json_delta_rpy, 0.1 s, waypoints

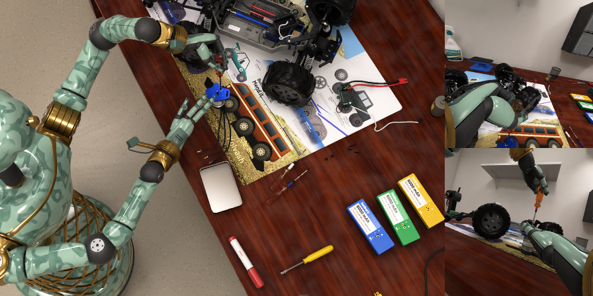R 334 321 775, -21 69 -69, 58 65 48, 25, tips 46 87 63, 22 120 81, 4 129 86. L 418 391 961, 70 -40 -60, -39 -91 15, 0, tips 12 -35 103, 14 -42 104, 6 -39 51. Camera 682 -334 2443, -13 34 -93, 95 31 -2

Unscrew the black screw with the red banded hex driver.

{"right": {"position": {"x": -0.5, "y": -0.4, "z": -0.7}, "rotation": {"roll": -0.2, "pitch": 0.3, "yaw": 0.0}, "grip": 0.28, "thumb": {"thumb_x": 0.1, "thumb_y": -0.1, "thumb_z": 0.0}, "index": {"index_x": 0.1, "index_y": 0.0, "index_z": 0.1}, "middle": {"middle_x": -2.1, "middle_y": -3.2, "middle_z": 3.8}}, "left": {"position": {"x": -0.9, "y": -1.3, "z": -0.2}, "rotation": {"roll": 0.2, "pitch": 0.2, "yaw": -9.0}, "thumb": {"thumb_x": 2.7, "thumb_y": -23.3, "thumb_z": -11.2}, "index": {"index_x": 3.3, "index_y": 16.6, "index_z": -8.3}, "middle": {"middle_x": -0.1, "middle_y": 0.7, "middle_z": 1.3}}}
